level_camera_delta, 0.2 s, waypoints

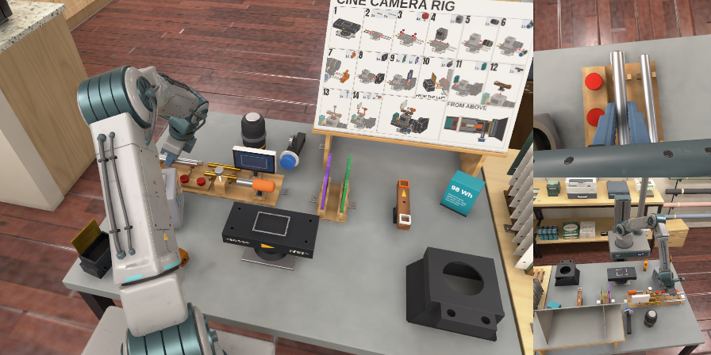R -294 739 817, -43 90 10, 24 0 97, 14. Base. Camera 795, -2 71 71, 100 2 0

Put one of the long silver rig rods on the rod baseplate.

R525460482500500500487 B500500500
